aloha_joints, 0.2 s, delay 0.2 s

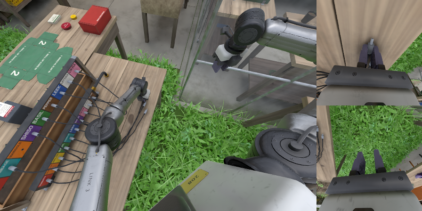R joints 59 95 -55 129 95 -92 55, 331 -450 334, 0 0 -100, -34 -94 0, 25. L joints 66 -17 -106 36 83 -66 8, 539 -139 17, 0 0 -100, -77 -64 0, 12. Torso joints 416. Base. Head -35 69. Camera 206 -32 740, 30 -21 -93, -57 -82 0
[1.149, -0.294, -1.853, 0.633, 1.444, -1.159, 0.135, 0.13, 1.037, 1.651, -0.959, 2.244, 1.651, -1.605, 0.958, 0.27, 0.416, 0.000, 0.000, 0.000, -0.610, 1.200]

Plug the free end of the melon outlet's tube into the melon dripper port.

[1.252, -0.230, -1.873, 0.793, 1.500, -1.195, 0.243, 0.00, 1.038, 1.650, -0.958, 2.242, 1.652, -1.607, 0.958, 0.27, 0.416, 0.000, 0.000, 0.000, -0.609, 1.200]
